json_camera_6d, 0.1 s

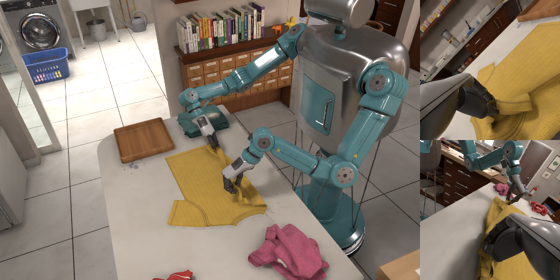R 21 14 1386, 34 69 64, 29 57 -77, 0, tips 15 42 122, 20 57 125, 3 56 124. L 84 171 1161, 7 79 61, 93 -27 24, 0, tips 14 -37 126, 21 -51 126, 3 -48 124. Base. Camera 899, -7 -79 -61
{"right": {"position": [0.021, 0.014, 1.386], "rotation": [0.896, -0.443, 0.009, 0.288, 0.567, -0.772], "gripper": 0.000, "thumb": [0.015, 0.042, 0.122], "index": [0.020, 0.057, 0.125], "middle": [0.003, 0.056, 0.124]}, "left": {"position": [0.084, 0.171, 1.161], "rotation": [-0.355, -0.551, 0.755, 0.932, -0.273, 0.239], "gripper": 0.000, "thumb": [0.014, -0.037, 0.126], "index": [0.021, -0.051, 0.126], "middle": [0.003, -0.048, 0.124]}, "base": [0.000, 0.000, 0.000]}

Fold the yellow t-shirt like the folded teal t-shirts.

{"right": {"position": [0.018, 0.018, 1.387], "rotation": [0.894, -0.447, 0.003, 0.288, 0.572, -0.768], "gripper": 0.000, "thumb": [0.019, 0.064, 0.111], "index": [0.020, 0.040, 0.117], "middle": [0.005, 0.050, 0.121]}, "left": {"position": [0.080, 0.179, 1.165], "rotation": [-0.354, -0.552, 0.755, 0.933, -0.270, 0.240], "gripper": 0.000, "thumb": [0.019, -0.073, 0.109], "index": [0.019, -0.029, 0.115], "middle": [0.005, -0.040, 0.120]}, "base": [0.000, 0.000, 0.000]}
